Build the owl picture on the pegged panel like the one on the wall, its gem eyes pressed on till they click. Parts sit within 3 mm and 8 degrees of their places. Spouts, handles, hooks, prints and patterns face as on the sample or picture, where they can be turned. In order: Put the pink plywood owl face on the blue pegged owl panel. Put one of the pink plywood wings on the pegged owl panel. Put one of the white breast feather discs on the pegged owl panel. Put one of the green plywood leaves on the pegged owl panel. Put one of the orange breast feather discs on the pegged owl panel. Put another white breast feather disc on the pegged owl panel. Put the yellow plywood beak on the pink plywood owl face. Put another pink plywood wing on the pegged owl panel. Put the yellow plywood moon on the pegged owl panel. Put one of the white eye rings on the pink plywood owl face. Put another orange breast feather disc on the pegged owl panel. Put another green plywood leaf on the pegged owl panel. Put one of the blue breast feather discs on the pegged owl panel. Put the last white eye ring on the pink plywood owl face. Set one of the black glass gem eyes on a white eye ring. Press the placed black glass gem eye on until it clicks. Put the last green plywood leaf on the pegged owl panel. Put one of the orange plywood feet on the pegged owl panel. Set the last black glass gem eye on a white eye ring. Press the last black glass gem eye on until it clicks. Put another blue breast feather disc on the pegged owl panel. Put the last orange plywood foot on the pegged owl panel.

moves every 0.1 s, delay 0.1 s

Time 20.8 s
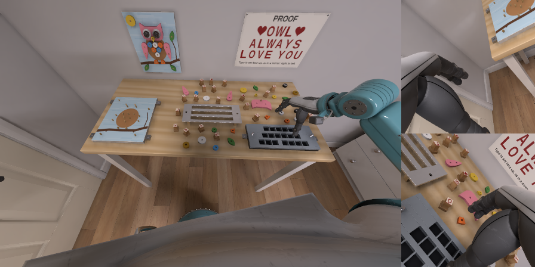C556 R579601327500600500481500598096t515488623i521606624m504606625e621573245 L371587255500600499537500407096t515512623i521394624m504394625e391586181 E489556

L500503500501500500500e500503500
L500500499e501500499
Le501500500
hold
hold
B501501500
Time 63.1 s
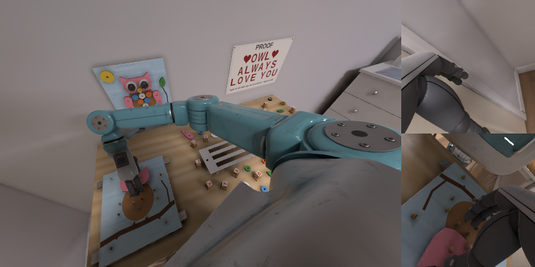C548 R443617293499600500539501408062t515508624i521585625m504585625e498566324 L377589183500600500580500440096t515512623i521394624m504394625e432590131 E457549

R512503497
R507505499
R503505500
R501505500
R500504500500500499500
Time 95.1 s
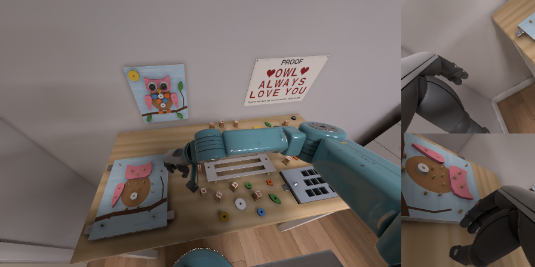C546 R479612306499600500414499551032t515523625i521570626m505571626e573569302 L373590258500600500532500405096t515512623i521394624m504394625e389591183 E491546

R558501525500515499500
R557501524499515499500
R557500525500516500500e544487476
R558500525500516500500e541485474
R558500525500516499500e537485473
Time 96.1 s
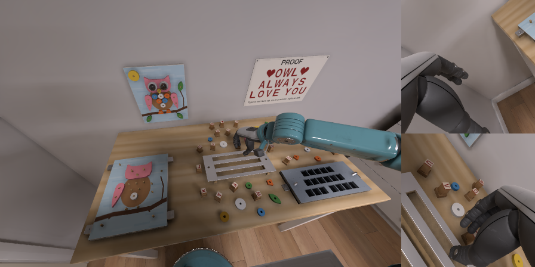C546 R541612333500600500456500590032t515523625i521570626m505571626e616557276 L373590258500600500532500405096t515512623i521394624m504394625e389591183 E491546

R558500524500516499500
R558500525500516500500
R558500525500516500500
R558500525500516500500
R558500525501516499500
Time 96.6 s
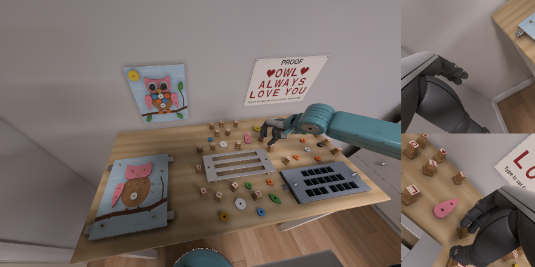C546 R575612347500600499487501599032t515523625i521570626m505571626e623552266 L373590258500600500532500405096t515512623i521394624m504394625e389591183 E491546

R558500525501516499500e501494500
R558500524500516500500e499495504
R558499525500516500500e497500506
R557500525500516499500
R557500525501516499500
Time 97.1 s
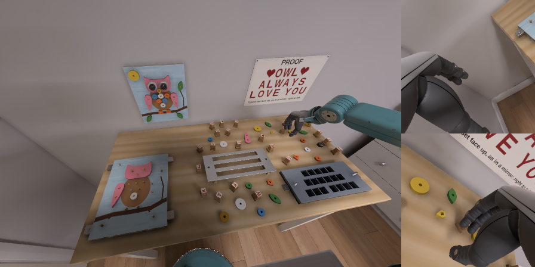C546 R603612359499600499513501599032t515523625i521570626m505571626e623551267 L373590258500600500532500405096t515512623i521394624m504394625e389591183 E491546

R556500524501515499500
R552501523500514500500
R540506518500511500500
R527511512501508499500
R514512506
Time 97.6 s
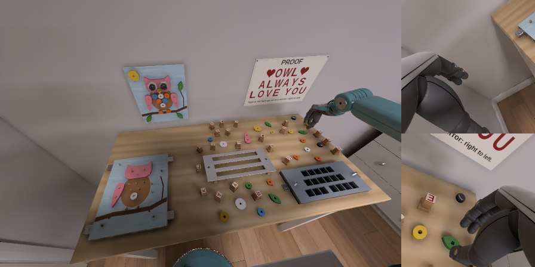C546 R630613371499600499538501592032t515523625i521570626m505571626e617554276 L373590258500600500532500405096t515512623i521394624m504394625e389591183 E491546

R504510502
hold
R499502501
hold
R500500500
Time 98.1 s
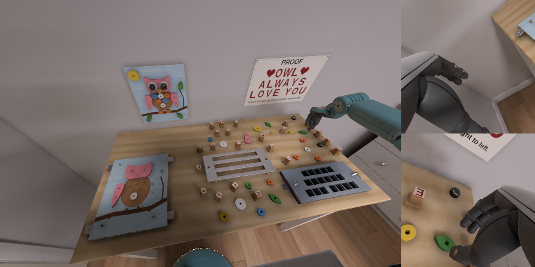C546 R634617372500600500541500591032t515523625i521570626m505571626e614556279 L373590258500600500532500405096t515512623i521394624m504394625e389591183 E491546

hold
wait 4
R500507501
R499515502500499500500
R499523503
R500526502500499500500
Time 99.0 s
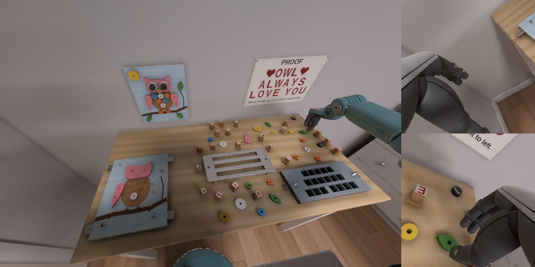C546 R634620373500600500541500591032t515523625i521570626m505571626e613557280 L373590258500600500532500405096t515512623i521394624m504394625e389591183 E491546

R500520501
R500511500
R500504500
hold
hold
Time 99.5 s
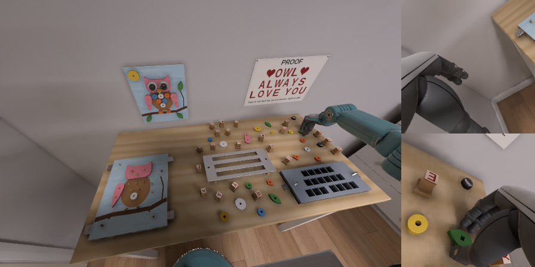C546 R634628373500600500540500592032t515523625i521570626m505571626e610561282 L373590258500600500532500405096t515512623i521394624m504394625e389591183 E491546

Ri500501499
Rt500504499i500495499m500496499
Rt500506500i500494500m500494500
R500501500i500495500
Rt500504500i500495500m500495500
Rt500505500i500494500m500494500
Rt500505500m500494500
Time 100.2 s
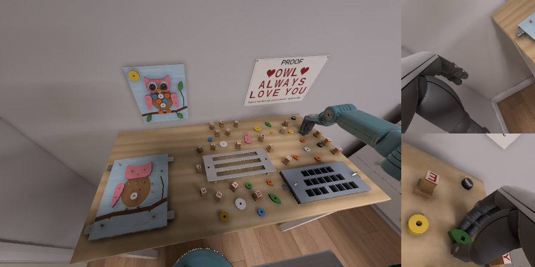C546 R634628373500600500540500592022t515528625i521564625m505565626e610561282 L373590258500600500532500405096t515512623i521394624m504394625e389591183 E491546

Rt500501500m500499500
Rt500506498i500497498m500499498
Rt501511497i499495498m500497498
Rt501515495i499493497m500495498
Rt501514496
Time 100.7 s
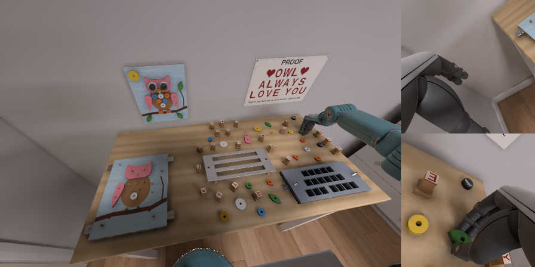C546 R634628373500600500540500592019t515529625i521561625m505562625e610561282 L373590258500600500532500405096t515512623i521394624m504394625e389591183 E491546

Rt501514496i500491497
hold
hold
R500492500
R498482499500499500500
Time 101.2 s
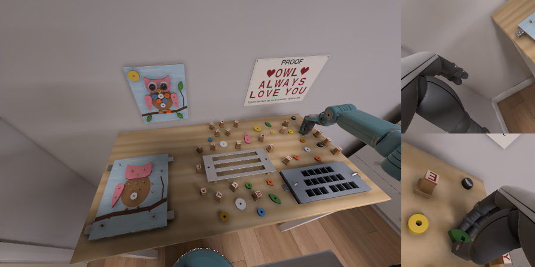C546 R634629373500600500540500592017t515530624i521561625m504562625e610562282 L373590258500600500532500405096t515512623i521394624m504394625e389591183 E491546

R489471496500497500500
R477465493500493500500e518480484
R461470487500488500500
R448480482499485500500
R441491480499483500500
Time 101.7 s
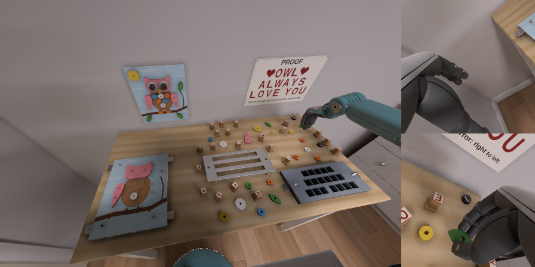C546 R624615370500600501531499595017t515530624i522561625m504562625e618554275 L373590258500600500532500405096t515512623i521394624m504394625e389591183 E491546

R438497480500482501500
R437500479500482501500
R438500479499481501500
R438500480499481501500
R438501480499482501500e497499506
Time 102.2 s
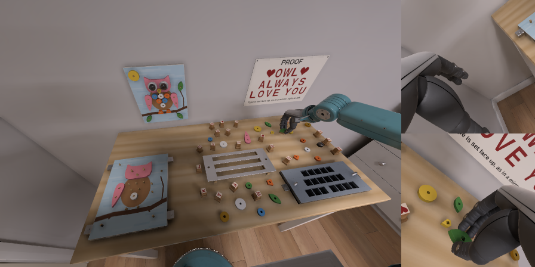C546 R592612359501600500499500600017t515530624i522561625m504562625e622552269 L373590258500600500532500405096t515512623i521394624m504394625e389591183 E491546

R438501479500482501500e495501509
R438500479500481501500
R438500479499482500500
R438500480500482500500
R439500480500482500500
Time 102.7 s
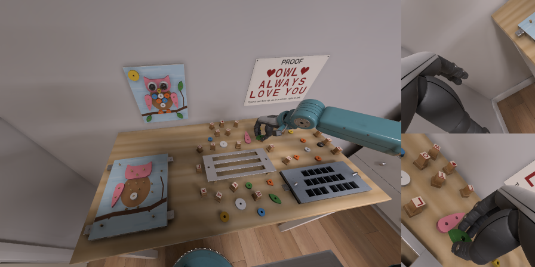C546 R559612348500600500466500594017t515530624i522561625m504562625e618554274 L373590258500600500532500405096t515512623i521394624m504394625e389591183 E491546

R439500479499482501500
R439500479499482501500e477508524
R439501480500482500500e473508526
R438500480500482500500e469509527
R438500479500482500500e466510526
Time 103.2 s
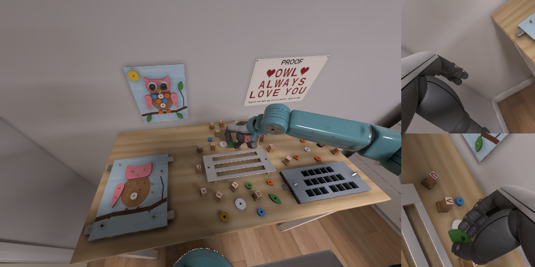C546 R527613337500600500437500578017t515530624i522561625m504562625e607560286 L373590258500600500532500405096t515512623i521394624m504394625e389591183 E491546

R439500479500482501500e462508525
R439500479500481501500
R439500480500482500500
R439500480500482500500
R439500479500482500500
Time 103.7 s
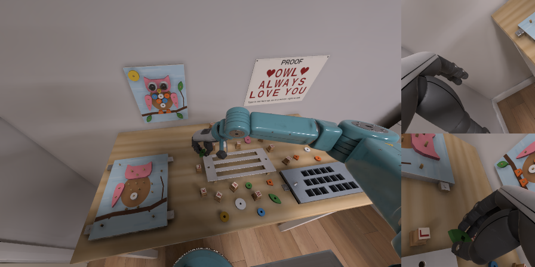C546 R494613326500600500415500553017t515530624i522561625m504562625e586564299 L373590258500600500532500405096t515512623i521394624m504394625e389591183 E491546

R439500479500482501500
R441500480500483501500e447499510
R445503482500484501500
R459511487500488500500
R475519491500493500500
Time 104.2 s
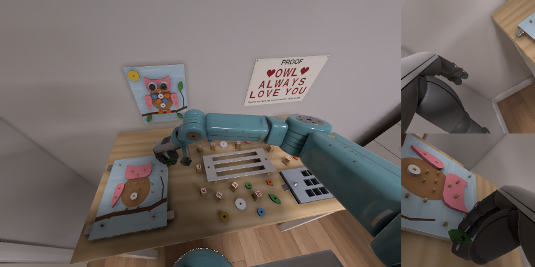C546 R463613316500600500403500523017t515530624i522561625m504562625e558565306 L373590258500600500532500405096t515512623i521394624m504394625e389591183 E491546

R490518496500497501500
R498512499
R500505501
R500502501
hold
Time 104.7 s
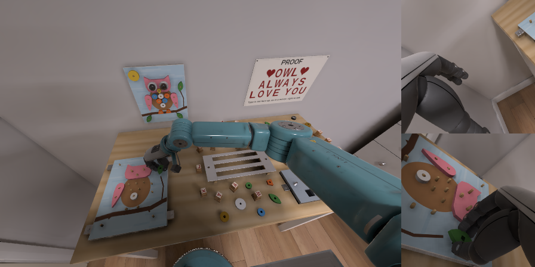C546 R456620313500600500401500517017t515530624i522561625m504562625e552569304 L373590258500600500532500405096t515512623i521394624m504394625e389591183 E491546

hold
R500502499
R500503499500499500500
R500504500
R500503500
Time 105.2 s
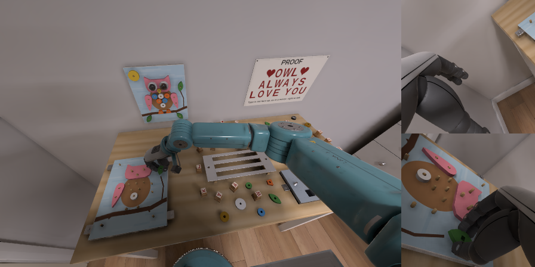C546 R456621313500600500401500516017t515530624i522561625m504562625e552569304 L373590258500600500532500405096t515512623i521394624m504394625e389591183 E491546

R500503500
R500504500
R500506500
R500507499
R500505499
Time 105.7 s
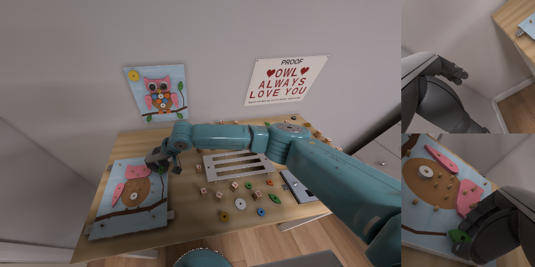C546 R456624313500600500401500516017t515530624i522561625m504562625e552571303 L373590258500600500532500405096t515512623i521394624m504394625e389591183 E491546

Rt500513497m500494498
hold
R500500500
Rt501510497i499494498m500496498
Rt500503499i500498499m500499499
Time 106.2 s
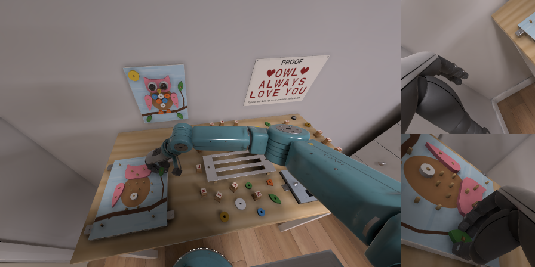C546 R456624313500600500401500516017t514530624i521561625m504562626e552571303 L373590258500600500532500405096t515512623i521394624m504394625e389591183 E491546

R500499500t500499500i500501500m500501500
R500498500t500499500i500501500m500501500
R500496500t500498500i500502500m500502500
R500491500t500498500i500503500m500503500
R500485500t500497500i500503500m500503500
